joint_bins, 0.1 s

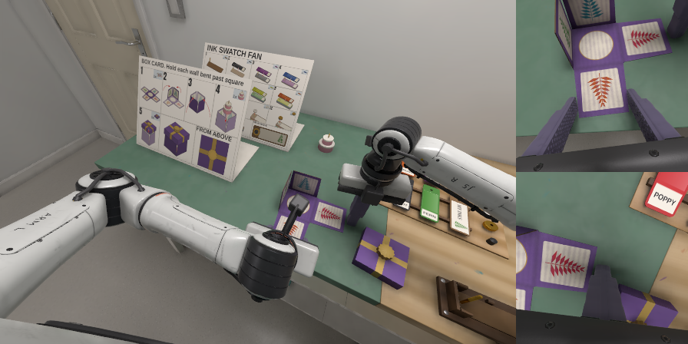R joints 64 37 -69 97 -109 100 66, 460 -187 13, -4 -3 -100, -18 -98 4, 0. L joints 61 16 -93 125 -154 99 90, 382 -19 17, 56 -13 -82, -23 -97 0, 78. Torso joints 372. Base. Camera 147 13 491, 67 11 -73, 17 -99 0

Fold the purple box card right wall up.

128 128 128 130 127 128 130 0 128 128 128 128 128 128 128 144 128 128 128 128
